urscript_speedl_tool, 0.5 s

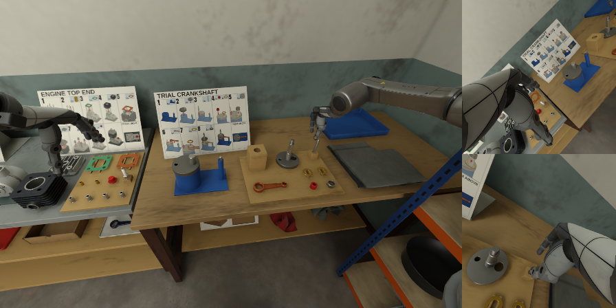R 346 474 665, 0 100 -1, 2 1 100, 18, tips 15 26 134, 16 75 135, 7 47 81, -10 44 71. L -360 306 348, 0 100 0, -15 0 -99, 104, tips 9 10 133, 25 -112 135, 6 -113 135, -11 -113 131. Base. Camera 631, 0 66 75, 100 0 0

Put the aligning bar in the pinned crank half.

speedl(in_tool([-0.061, 0.017, 0.031, -0.01, 0.00, 0.02]), a=5) # right
rq_move(210) # right
set_thumb([0.000, 0.000, 0.000]) # right
set_index([0.000, 0.000, 0.000]) # right
set_middle([0.000, 0.000, 0.000]) # right
set_ring([0.000, 0.000, 0.000]) # right
speedl(in_tool([0.001, 0.000, 0.000, 0.00, 0.00, 0.00]), a=5) # left
rq_move(0) # left
set_thumb([0.000, 0.000, 0.000]) # left
set_index([0.000, 0.000, 0.000]) # left
set_middle([0.000, 0.000, 0.000]) # left
set_ring([0.000, 0.000, 0.000]) # left
set_base([0.000, 0.000, 0.000])
